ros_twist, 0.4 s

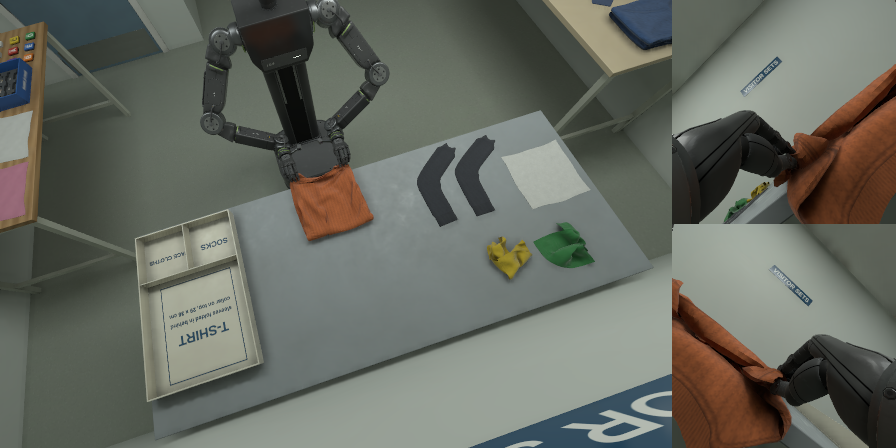R 545 -108 31, 86 6 -50, 50 3 87, 0, tips 13 30 104, 18 43 106, 3 42 107, -11 39 103, -23 39 91. L 546 97 32, 86 -6 -50, -50 4 -87, 0, tips 13 -33 105, 18 -43 106, 3 -39 106, -10 -38 102, -23 -40 92. Base. Camera 1242 -68 1187, -35 5 -93, 31 95 -7

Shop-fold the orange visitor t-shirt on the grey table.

right_twist: {linear: {x: 0.000, y: 0.000, z: 0.000}, angular: {x: 0.00, y: 0.00, z: 0.00}}
right_gripper: {position: 0.013}
right_thumb: {thumb_x: -0.018, thumb_y: -0.128, thumb_z: 0.068}
right_index: {index_x: 0.010, index_y: 0.107, index_z: 0.042}
right_middle: {middle_x: -0.004, middle_y: 0.084, middle_z: 0.021}
right_ring: {ring_x: -0.002, ring_y: 0.054, ring_z: 0.002}
right_little: {little_x: -0.005, little_y: 0.060, little_z: 0.004}
left_twist: {linear: {x: 0.000, y: 0.000, z: 0.000}, angular: {x: 0.00, y: 0.00, z: 0.00}}
left_gripper: {position: 0.013}
left_thumb: {thumb_x: -0.018, thumb_y: 0.135, thumb_z: 0.073}
left_index: {index_x: 0.009, index_y: -0.110, index_z: 0.037}
left_middle: {middle_x: -0.006, middle_y: -0.083, middle_z: 0.021}
left_ring: {ring_x: -0.002, ring_y: -0.062, ring_z: 0.004}
left_little: {little_x: -0.004, little_y: -0.058, little_z: 0.004}
cmd_vel: {linear: {x: 0.000, y: 0.000}, angular: {z: 0.000}}
